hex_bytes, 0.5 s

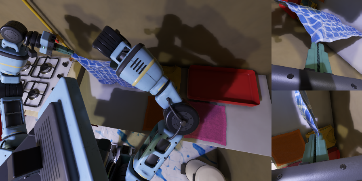R -101 483 330, 6 95 32, 15 -32 93, 2. L -380 479 399, 72 70 -1, -70 72 1, 2. Base. Camera 898, -10 93 35, 99 11 0

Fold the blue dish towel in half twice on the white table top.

7FA5B690A8F47F9800F919EC9648FF800800800F96800800800
